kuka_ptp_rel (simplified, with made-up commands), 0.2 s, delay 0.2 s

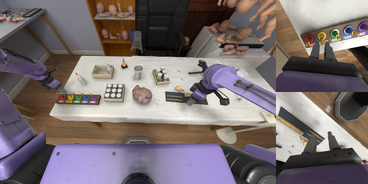R joints 113 87 71 136 -49 -114 41, 353 -303 182, 0 -1 -100, -71 70 -1, 40. L joints 139 21 -29 92 20 -50 127, 459 517 116, 0 -1 -100, -44 -90 0, 20. Torso joints 700. Base. Head 0 58. Camera 119 0 651, 53 0 -85, 0 -100 0

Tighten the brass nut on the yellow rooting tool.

R: PTP_REL {A1 0.01, A2 -0.18, A3 0.01, A4 0.00, A5 0.04, A6 -0.01, A7 0.17}
L: PTP_REL {A1 -0.16, A2 -0.35, A3 -0.33, A4 0.15, A5 1.08, A6 0.21, A7 2.14}
